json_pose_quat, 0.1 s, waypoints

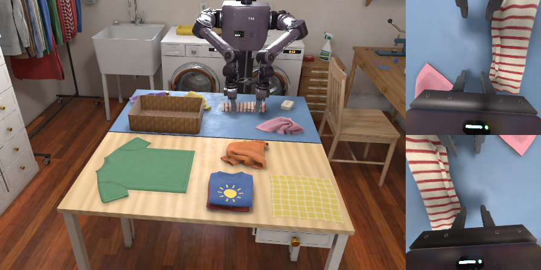R 603 -41 52, 0 12 -99, 100 1 0, 33. L 598 86 52, 0 -12 -99, -100 -1 1, 33. Base. Camera 2268 -43 870, -85 -8 -51, -10 99 0
{"right": {"position": [0.603, -0.041, 0.052], "rotation": [0.045, -0.702, -0.709, -0.043], "gripper": 0.033}, "left": {"position": [0.598, 0.086, 0.052], "rotation": [0.045, 0.708, -0.704, 0.041], "gripper": 0.033}, "base": [0.000, 0.000, 0.000]}

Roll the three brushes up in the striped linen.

{"right": {"position": [0.587, -0.037, 0.058], "rotation": [0.050, -0.703, -0.709, -0.038], "gripper": 0.063}, "left": {"position": [0.581, 0.086, 0.059], "rotation": [0.049, 0.709, -0.703, 0.037], "gripper": 0.063}, "base": [0.000, 0.001, 0.000]}
